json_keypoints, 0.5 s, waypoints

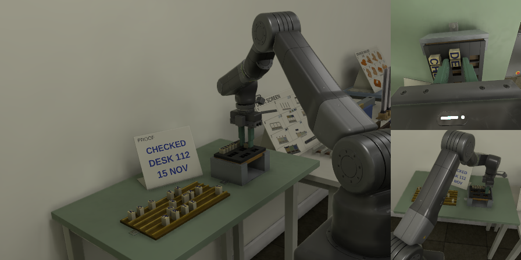R 630 -353 107, 0 0 -100, -100 0 0, 27. Base. Camera -202 784 609, 66 -69 -30, -73 -68 -6
{"arm": {"points": [630.8, -352.9, 226.7, 653.8, -352.7, 106.6, 607.0, -352.9, 106.8]}, "base": [0.0, 0.0, 0.000]}

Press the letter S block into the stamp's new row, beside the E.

{"arm": {"points": [630.1, -350.1, 244.1, 653.5, -349.9, 124.1, 606.7, -350.0, 124.1]}}
